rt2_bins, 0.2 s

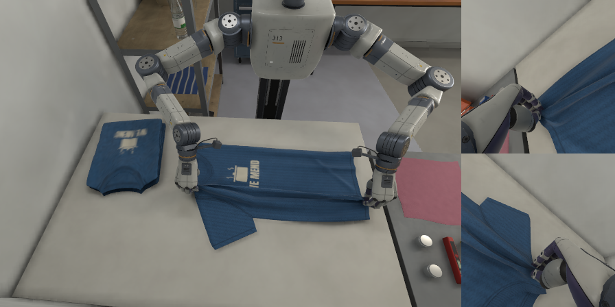R 607 -323 851, 0 0 -100, 100 0 0, 1, tips 14 35 125, 21 51 126, 2 52 127, -13 47 122, -28 49 109. L 611 296 851, -1 0 -100, -100 0 1, 0, tips 14 -52 119, 20 -59 126, 3 -55 125, -12 -50 122, -28 -51 109. Base. Camera 950 -146 1641, -54 -6 -84, -8 100 -2

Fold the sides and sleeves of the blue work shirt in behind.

0 119 128 138 128 129 128 255 128 128 128 128 128 128 128 128 128 128 128 128 128 128 128 120 128 138 128 128 128 255 128 128 128 128 129 128 128 128 128 128 128 128 128 128 128 128 128 128
